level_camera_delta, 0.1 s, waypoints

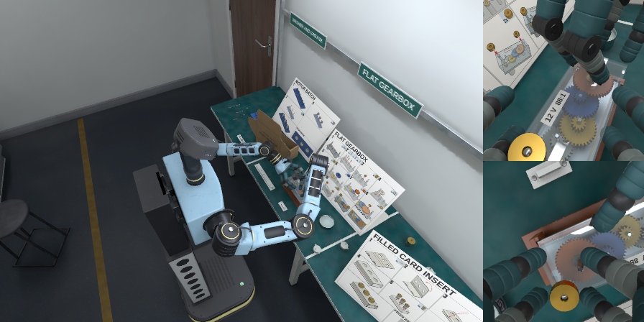R 254 1160 776, -13 99 0, -2 0 100, 25, tips 19 -21 131, 19 21 131, -19 21 131, -19 -21 131. L 224 1171 848, 66 53 -53, -63 0 -78, 75, tips 19 45 131, 19 -46 131, -19 -40 132, -19 40 132. Base. Camera 1259, -3 76 64, 100 4 0

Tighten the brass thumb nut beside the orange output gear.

R504502488499413500499t500500500i500500500m500500500r500500500 L499500499500501500499t500500500i500500500m500514499r500485499 B500500500
